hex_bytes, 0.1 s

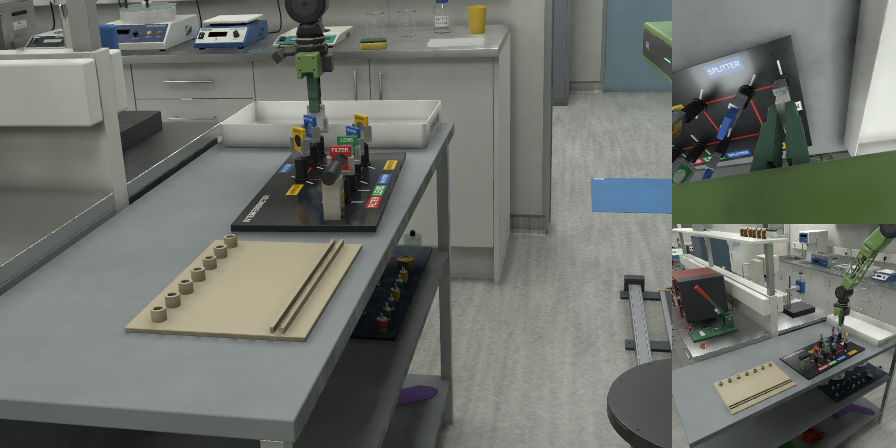R -68 434 2056, 1 100 0, 18 0 98, 7. Base. Camera 546, -2 32 95, 100 6 0

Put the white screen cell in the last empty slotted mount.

80080081B800800800FFF800800800
